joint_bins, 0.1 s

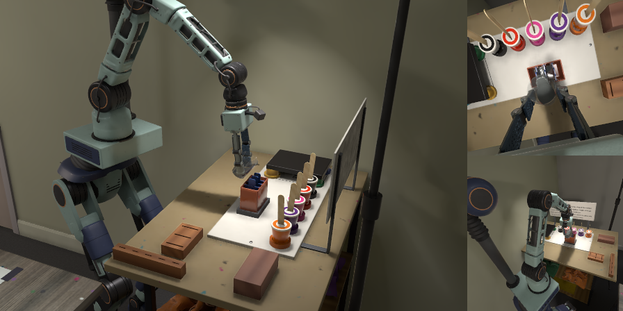R joints -12 22 3 108 0 42 -3, 514 122 152, 14 5 -99, 30 -95 0, 49. Torso joints 327. Base. Camera 1317 -922 775, -57 71 -41, 77 64 2

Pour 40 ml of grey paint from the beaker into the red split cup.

129 126 129 132 129 123 126 71 128 128 128 128
